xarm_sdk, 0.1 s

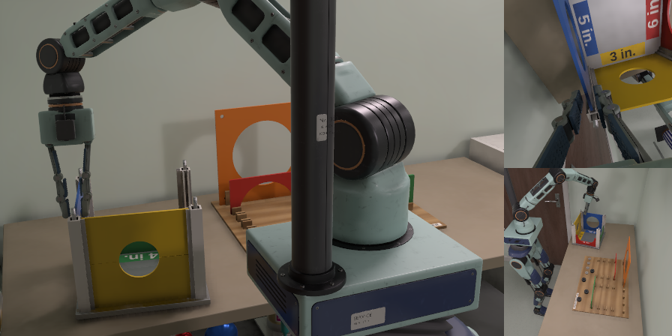R 436 391 212, -22 4 -97, -16 -99 0, 22. Base. Camera -786 460 696, 89 -31 -33, -34 -94 -2
arm.set_servo_cartesian([436.0, 391.5, 212.3, -179.8, 12.9, -9.2])
arm.set_gripper_position(135)
base.move(0.0, 0.0, 0.0)

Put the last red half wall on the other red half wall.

arm.set_servo_cartesian([443.4, 380.7, 246.8, -179.8, 12.6, -10.2])
base.move(0.0, -0.1, 0.0)
